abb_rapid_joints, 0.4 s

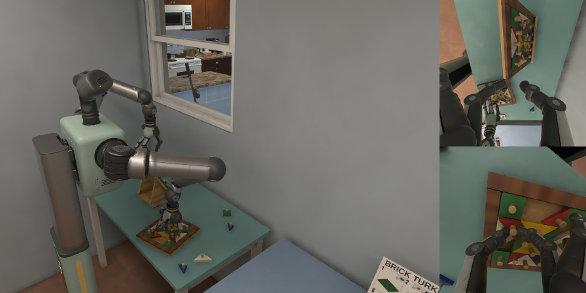R joints 82 28 -126 120 -55 -24 50, 321 -116 55, -3 5 -100, -60 80 6, 9, tips 0 -13 145, 23 95 135, 0 14 147, -23 94 135. L joints 131 53 -124 129 -75 19 -18, 419 263 344, 0 0 -100, 100 0 0, 23, tips 0 22 145, 23 -103 129, 0 -19 146, -23 -101 131. Torso joints 816. Base. Camera -247 -1268 1091, 54 73 -41, 80 -59 1
T_ROB_R: MoveAbsJ [81.7,27.6,-125.6,120.2,-54.6,-23.7,49.6], vmax, fine, tool0;
T_ROB_R: g_MoveTo 9.2;
T_ROB_R: Set_thumb [0.0,-13.3,145.1];
T_ROB_R: Set_index [23.0,94.5,135.3];
T_ROB_R: Set_middle [0.0,13.6,146.6];
T_ROB_R: Set_ring [-23.0,94.5,135.3];
T_ROB_L: MoveAbsJ [130.9,52.7,-123.7,128.9,-75.3,18.7,-18.3], vmax, fine, tool0;
T_ROB_L: g_MoveTo 23.4;
T_ROB_L: Set_thumb [0.0,21.6,144.7];
T_ROB_L: Set_index [23.0,-103.0,128.7];
T_ROB_L: Set_middle [0.0,-19.4,146.2];
T_ROB_L: Set_ring [-23.0,-100.9,130.7];
Set_torso [815.6];
Set_base [0.0,0.0,0.0];

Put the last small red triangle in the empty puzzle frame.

T_ROB_R: MoveAbsJ [80.6,27.4,-125.9,119.1,-53.8,-24.2,48.6], vmax, fine, tool0;
T_ROB_R: g_MoveTo 0.0;
T_ROB_R: Set_thumb [0.0,-11.2,144.0];
T_ROB_R: Set_index [23.0,95.2,134.9];
T_ROB_R: Set_middle [0.0,8.8,144.7];
T_ROB_R: Set_ring [-23.0,95.2,134.9];
T_ROB_L: g_MoveTo 23.8;
T_ROB_L: Set_thumb [0.0,21.3,144.6];
T_ROB_L: Set_index [23.0,-103.4,128.1];
T_ROB_L: Set_middle [0.0,-19.2,146.2];
T_ROB_L: Set_ring [-23.0,-102.6,129.6];
Set_base [0.0,-0.2,0.0];
